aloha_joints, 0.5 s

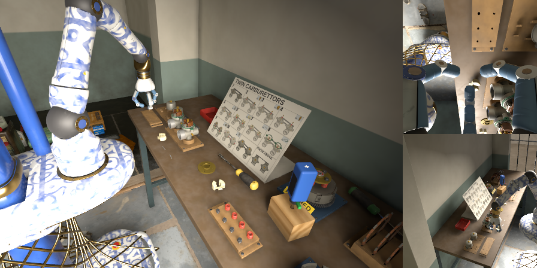R joints -39 22 3 108 -2 49 74, 383 285 959, 0 0 -100, 85 -52 0, 36, tips 0 -26 133, 23 13 133, -23 13 132. Torso joints 536. Base. Camera 110 -699 1410, 44 73 -52, 86 -50 2
[-0.687, 0.390, 0.045, 1.892, -0.028, 0.859, 1.293, 0.25, 0.000, -0.026, 0.133, 0.023, 0.013, 0.133, -0.023, 0.013, 0.132, 0.536, 0.000, 0.000, 0.000]

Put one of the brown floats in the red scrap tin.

[-0.564, 0.285, 0.056, 1.965, -0.024, 0.889, 1.012, 0.25, 0.000, -0.026, 0.133, 0.022, 0.013, 0.132, -0.023, 0.013, 0.133, 0.536, 0.000, 0.000, 0.000]
